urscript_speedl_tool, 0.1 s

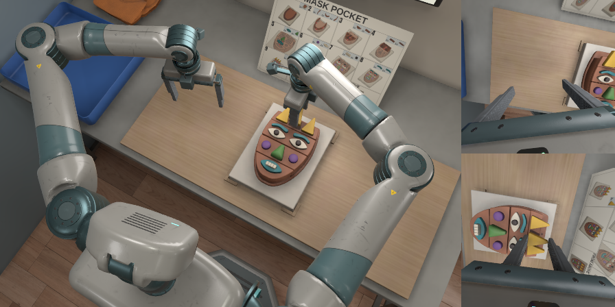R 113 1130 606, 0 100 0, 50 0 87, 53. L -180 1084 643, 0 100 0, 98 0 -20, 128. Base. Camera 1264, -7 92 39, 100 8 0

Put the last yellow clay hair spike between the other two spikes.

speedl(in_tool([0.000, 0.000, 0.000, 0.00, 0.00, 0.00]), a=5) # right
rq_move(161) # right
speedl(in_tool([0.000, 0.000, 0.000, 0.00, 0.00, 0.00]), a=5) # left
rq_move(0) # left
set_base([0.000, 0.000, 0.00])
